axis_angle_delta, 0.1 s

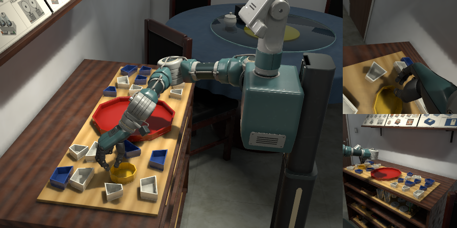R 512 94 75, 1 0 -100, 89 45 1, 15, tips 15 32 124, 24 62 126, 6 61 125, -10 40 66, -21 39 60. Base. Camera 174 1240 944, 11 -86 -49, -99 -14 3

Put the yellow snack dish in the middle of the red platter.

position: 0.2 -0.2 -0.2; thumb: 0.0 0.0 0.0; index: 0.0 0.0 0.0; middle: 0.0 0.0 0.0; ring: 0.0 0.0 0.0; little: 0.0 0.0 0.0
base: 0.0 0.0 0.0
